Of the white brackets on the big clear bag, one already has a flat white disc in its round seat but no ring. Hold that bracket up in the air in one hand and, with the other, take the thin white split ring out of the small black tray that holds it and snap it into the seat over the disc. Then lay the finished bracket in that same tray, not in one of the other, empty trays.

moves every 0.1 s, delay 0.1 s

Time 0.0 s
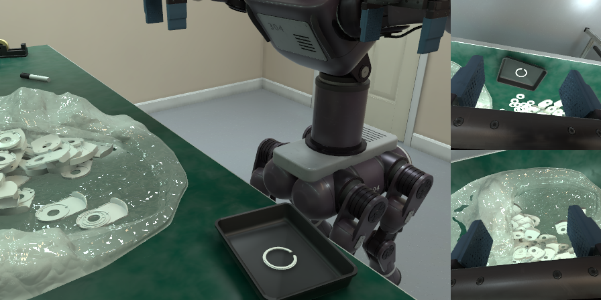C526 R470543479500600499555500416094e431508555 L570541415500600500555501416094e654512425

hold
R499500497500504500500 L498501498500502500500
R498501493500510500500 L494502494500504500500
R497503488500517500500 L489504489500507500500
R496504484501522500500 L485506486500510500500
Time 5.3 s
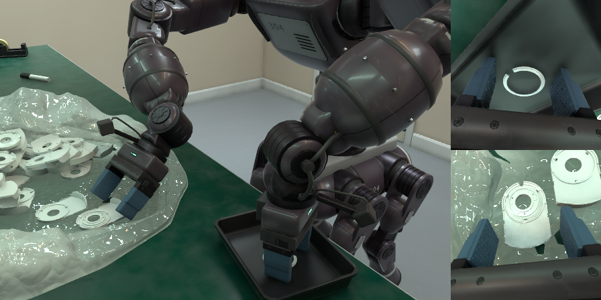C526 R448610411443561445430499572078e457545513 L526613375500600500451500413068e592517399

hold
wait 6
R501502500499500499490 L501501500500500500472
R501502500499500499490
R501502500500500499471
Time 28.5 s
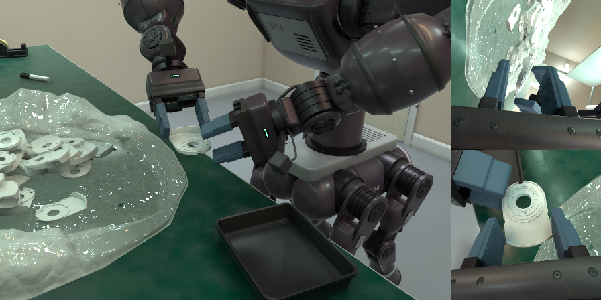C526 R483576419527561426406500466059e458496521 L496579407407537499464407494040e610515401

L503499498501498493500
L502499499501498493500
L502499499501498493500
L502500499501499494500e503502500
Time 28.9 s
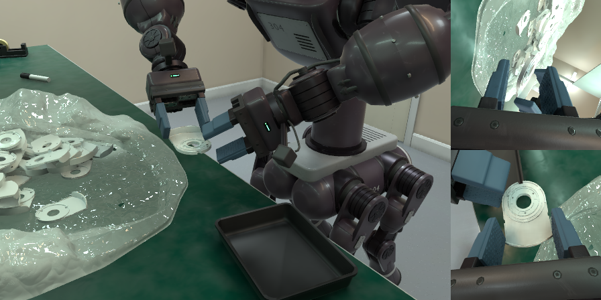C526 R483576419527561426406500466059e458496521 L497579407411546497454411491040e612515401

L502500499501499494500
L502500499501499494500
L501499500501499493500
L502499500501499493500
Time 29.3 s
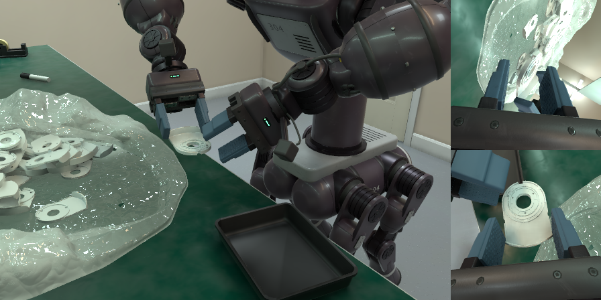C526 R483577419527561426406500466059e458497521 L497578406415553497447416489040e613515402

L502499499501498493508
L502499498502497491500
L502498499502497486500
L501496499503497483500
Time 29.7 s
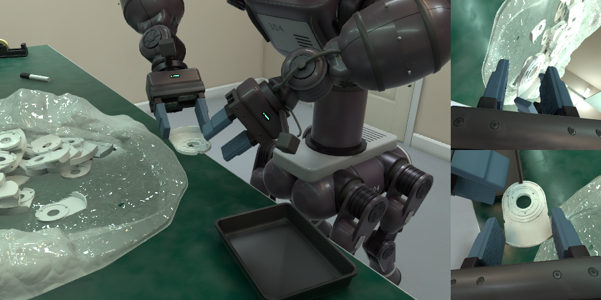C526 R483577419527561426406500466059e458497521 L498578406422562496439422486048e613514402

L500496499504496480517
L499496498504494476500e471479500
L496495499504494472514e460474503
L493496500505493471500
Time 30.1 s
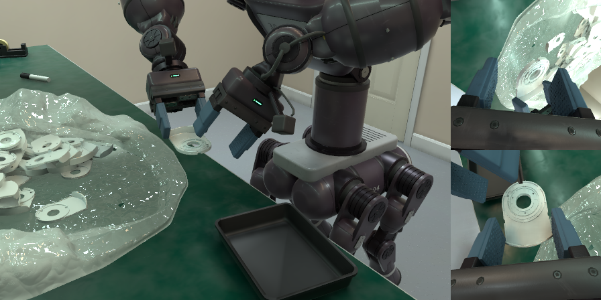C526 R483576419527561426406500466059e458497521 L498576405442582495421443479065e605508402

L489496500505493472500
L487498499504494473500
L487498500504495476500
L488499500503496481500
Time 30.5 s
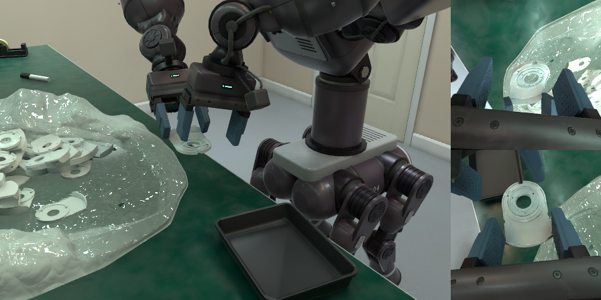C526 R483576419527561426406500466059e458497521 L494575404480598497407480468076e583496406

L491499500502497487500e471500505
L496500500501498493500
hold
hold
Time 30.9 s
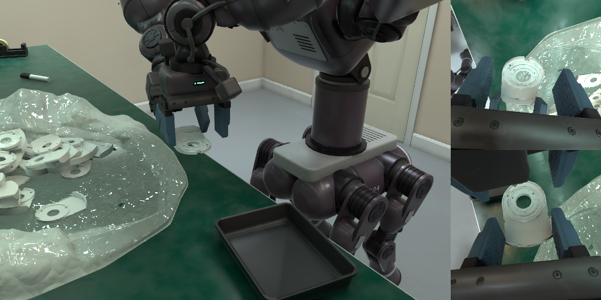C526 R483576419527561426406500466059e458497521 L491575404500600500407500464076e570495409

hold
L499504501
L499508502e499505498
L499511503e499509497
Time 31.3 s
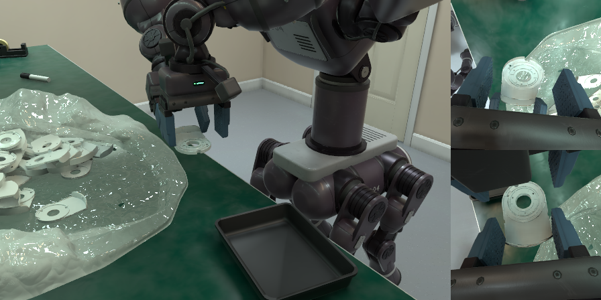C526 R483576419527561426406500466059e458496521 L491575405500600500407500464076e569495409

L499511502e501508496
L499508501e499505498
L500507501500500500473
hold
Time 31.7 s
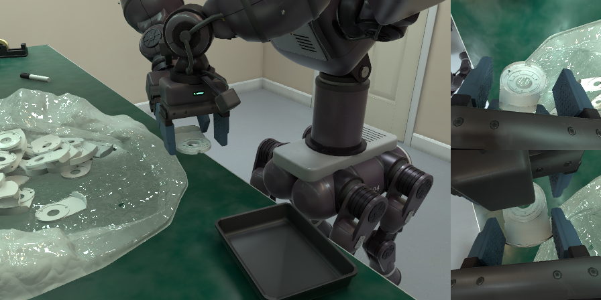C526 R484576419527561426406500466059e458496521 L491579406500600500407500464076e569498408

hold
hold
hold
hold
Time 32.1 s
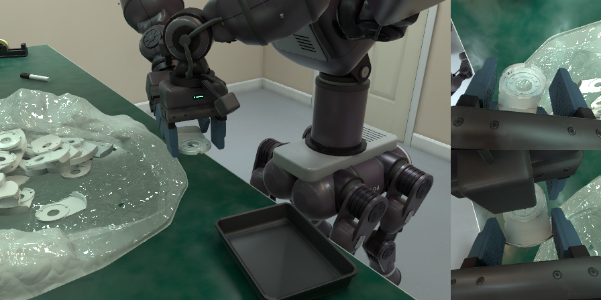C526 R483576419527561426406500466059e458496521 L490580406500600500407500464061e568498408

R500501500500500500517
hold
hold
hold
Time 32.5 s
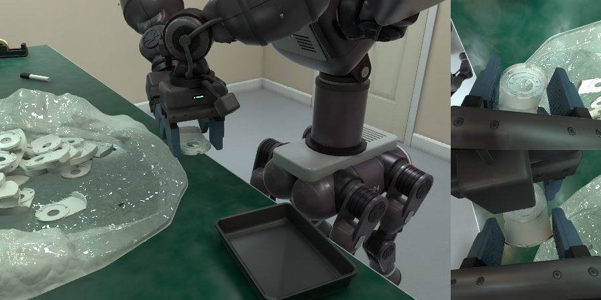C526 R483576419527561426406500466067e458497521 L490580406500600500407500464060e568498408

R500500501
R498499506
R495498512
R491498519
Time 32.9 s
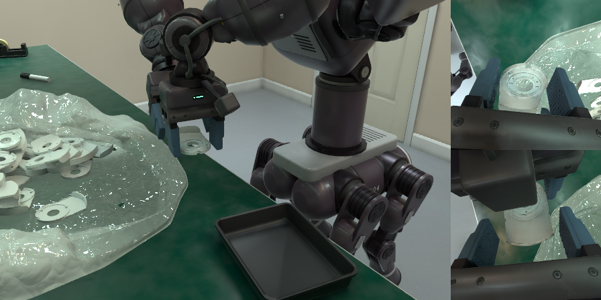C526 R483576420527561426406500466076e457497522 L490580406500600500407500464060e568498408

R490497523 L501500499
R489494525 L506501494
R490490525 L512502488
R492490520 L520504481
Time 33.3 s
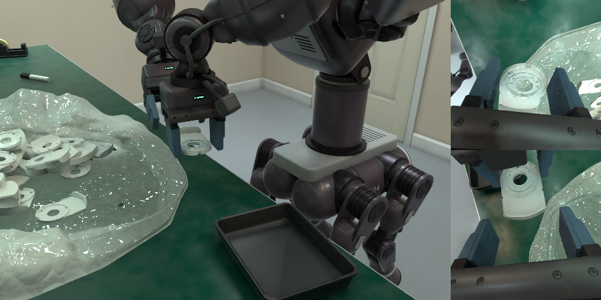C526 R479575428527561425406500466076e447499531 L491580405500600499407500464060e569498407

R494492514 L524506476
R497497507 L529509471500499500500
L532511468
L534514467
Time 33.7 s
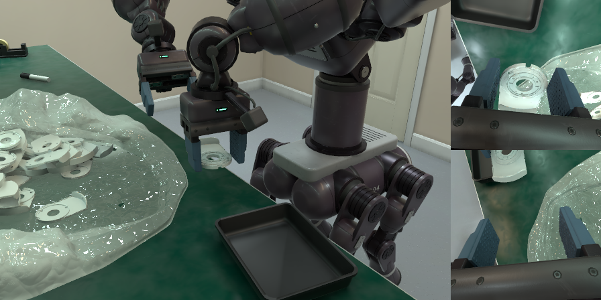C526 R477572435527561425406500466076e444496538 L500583395500600500407500463060e578501404

R501499500 L534517466
L532520467500499500500
L531522469
L527521473
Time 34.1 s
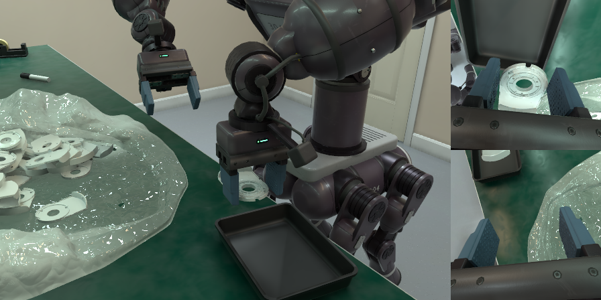C526 R477571435527561426406500466076e445495538 L514589382500600500407500462060e589506402

L524520477
L518516482
L514512486
L508507492500499500500
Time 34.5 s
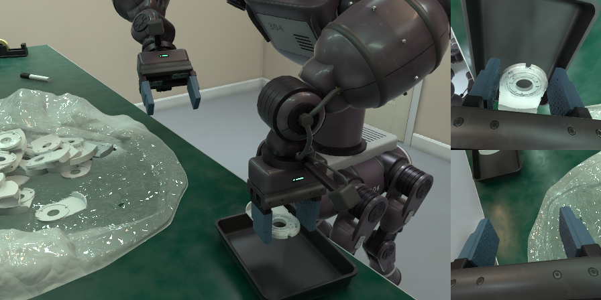C526 R477571435527561426406500466076e445495538 L524598372500600500407500462060e594509400

hold
hold
hold
hold
L500506500
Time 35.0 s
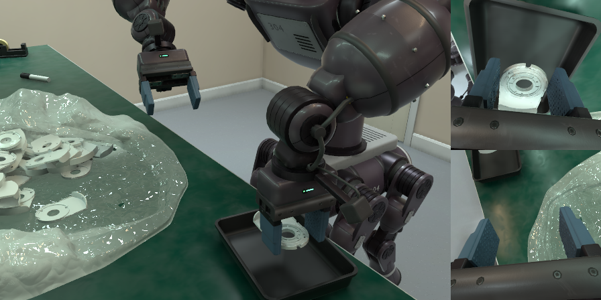C526 R477571435527561426406500466076e445495538 L526599370500600500408500461060e594510400

L500512501
L500520500
L499523500
L499522500
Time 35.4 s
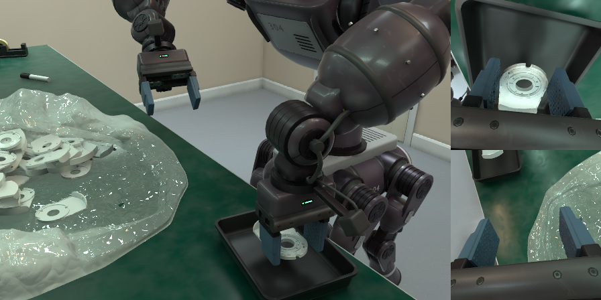C526 R477571435527561426406500466076e445495538 L526605370500600500408500461060e592511400

L499517500
L500512500
L500507500500501500510
L500504500
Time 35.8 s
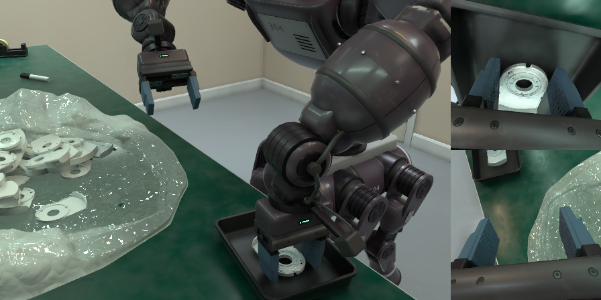C526 R477571435527561426406500466076e445495538 L526612370500600500408500461060e587512400

hold
hold
hold
hold
L500493500
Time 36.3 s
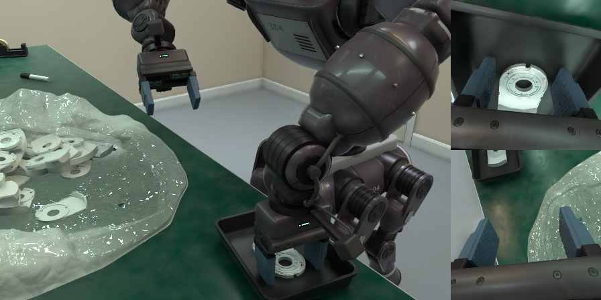C526 R477571435527561426406500466076e445495538 L526612370500600500407500462070e586513400

L501485500
R500500500 L501475501
L502469502
L502464505
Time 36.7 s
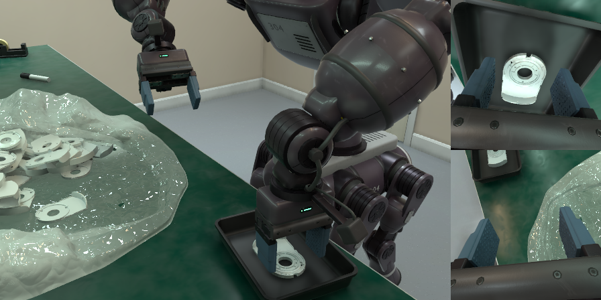C526 R477571435527561426406500466076e445495538 L526605370500600500407500462070e590511400

L504462508
L505460511500499500500
L505461513
L504468511
